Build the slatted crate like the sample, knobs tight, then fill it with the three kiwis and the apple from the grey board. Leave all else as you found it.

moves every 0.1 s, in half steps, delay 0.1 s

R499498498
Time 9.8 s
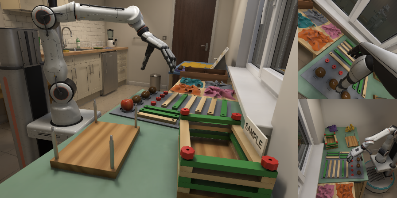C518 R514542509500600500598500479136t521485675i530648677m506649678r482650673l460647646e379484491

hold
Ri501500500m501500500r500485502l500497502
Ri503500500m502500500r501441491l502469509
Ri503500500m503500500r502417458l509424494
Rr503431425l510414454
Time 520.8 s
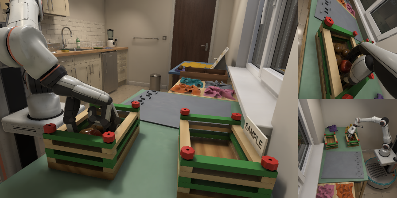C518 R462572373511598483585500553051t521526676i534600678m509597677r485560580l469560572e384478449

hold
hold
Rt500506499i500496499m500498499
Rt499500500i500499500m500499500
Rt500499500i500501500m500501500
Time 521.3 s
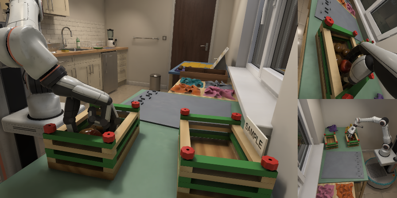C518 R462573373511598483585500553052t522525677i534600678m509597677r486561579l469560572e384478449

Rt500499500i500502500m500502500
Rt500498500i500502500m500503500
Rt500498500i500503500m500503500
Rt500497500i500507500m500508500r500498505l501497503
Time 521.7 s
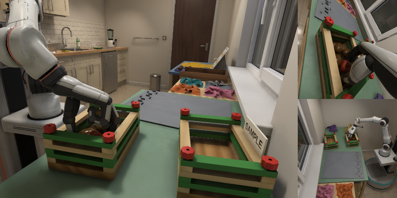C518 R462572373511598483585500553057t522523677i534602678m509600678r486561579l469560572e384478449

Rt500499500i499507500l500498504
Rt500501500i499507500m500506500r500496506l501497508
Rt500504500r500499508l501500505
R500488503r500499506l501500503
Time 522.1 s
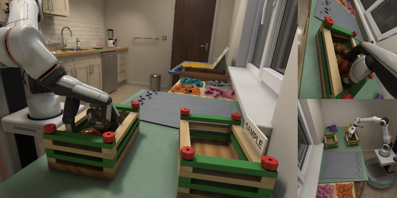C518 R462572373511598483585500553065t522522677i533609678m509608678r486557586l469556579e384478449

R500470503r500501505l501500502
R500442503i501501500r500500503l500500502
R497416505i501498500r500500503l500500502
R494398508501500502500i500497500l500500502
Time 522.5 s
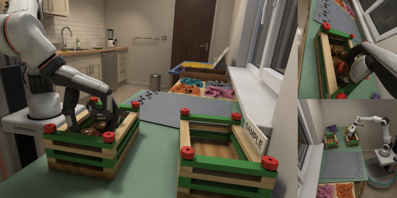C518 R462564373511598483585500553063t522525677i534611678m509608678r486557592l469557582e383477451

R491394508507500505500
R489398512511500506500l501499501
R485400516512500508500l501499501
R475410527514500509500
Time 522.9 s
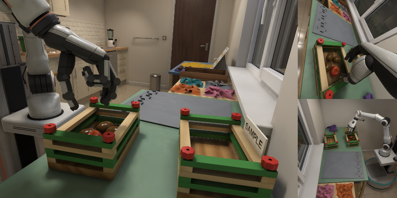C518 R460541376509599488584499554062t522525677i533608678m509608678r486557594l470556584e382475453

R461428544514500509500
R454454553512500508500
R451478556511500509500
R458496547509500508500
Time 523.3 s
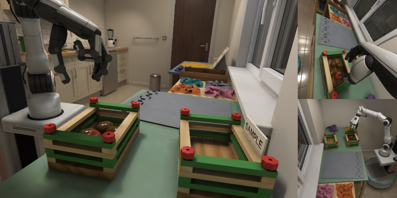C518 R451528385504600495584500554062t522525677i533608678m509608678r486557594l470555584e379474457

R471500533507500505500
R482500519505500503500
hold
hold
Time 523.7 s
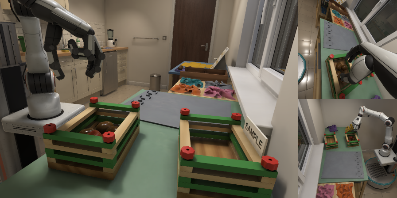C518 R446527392501600499585500553062t522525677i533608678m509608678r486557594l470555584e376472463

hold
R500500503
hold
hold
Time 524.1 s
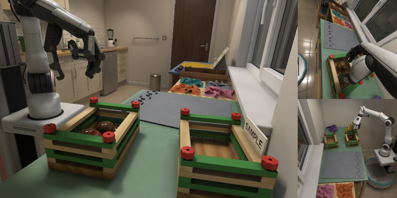C518 R446528392500600500584500554062t522525677i533608678m509608678r486557594l470555584e376472463

hold
hold
hold
hold
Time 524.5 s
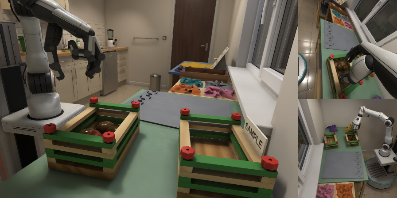C518 R446528392500600500584500554062t522525677i533608678m509608678r486557594l470555584e376472463

hold
hold
hold
hold
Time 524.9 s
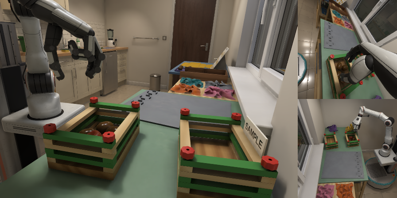C518 R446528392500600500584500554062t522525677i533608678m509608678r486557594l470555584e376472463

done
